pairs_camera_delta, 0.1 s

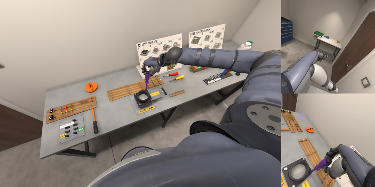R 45 -122 664, -9 51 85, -76 -59 28, 19, tips 12 30 123, 24 66 125, 6 63 124, -11 43 56, -22 42 51. L -506 -1 181, -65 -15 74, 63 -65 42, 96, tips 15 12 123, 21 -106 124, 4 -106 125, -13 -107 122, -28 -104 102. Base. Head -22 57. Camera 1615, 0 -54 -84

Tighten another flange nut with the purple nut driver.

R: position x=+1 y=+5 z=+5 rotation rx=-0.5 ry=+3.4 rz=+5.1 grip=-15 thumb thumb_x=+7 thumb_y=+25 thumb_z=-9 index index_x=-3 index_y=-15 index_z=-5 middle middle_x=+0 middle_y=-11 middle_z=-5 ring ring_x=+0 ring_y=+0 ring_z=+0 little little_x=+0 little_y=+0 little_z=+0 | L: position x=+0 y=-1 z=+1 | head pan=+0.1 tilt=-0.1
